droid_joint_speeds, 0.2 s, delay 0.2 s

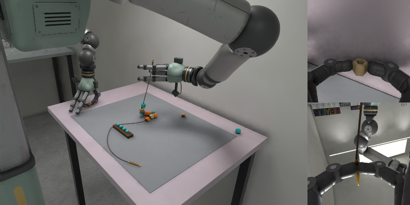R joints 64 42 -105 88 -1 60 -38, 440 -2 222, -33 95 0, -95 -33 1, 0, tips 0 -12 129, 23 84 143, 0 6 131, -23 78 145. L joints 63 59 -113 121 -56 -29 -16, 274 264 0, -9 -3 -100, 94 32 -9, 17, tips 0 20 128, 23 -92 137, 0 -15 130, -23 -96 135. Torso joints 890. Base. Camera -137 -668 487, 60 67 -43, 75 -66 2

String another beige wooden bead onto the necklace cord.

[0.00, 0.00, 0.00, 0.00, 0.00, 0.00, 0.00, 1.00, 0.000, 0.000, 0.000, 0.000, 0.000, 0.000, 0.000, 0.000, 0.000, 0.000, 0.000, 0.000, 0.39, 0.20, 0.36, 0.29, -0.27, 0.76, -0.05, 0.98, 0.000, 0.000, 0.000, 0.000, 0.008, 0.003, 0.000, 0.000, 0.000, 0.000, 0.007, 0.004, -0.001, 0.000, 0.000, 0.00]
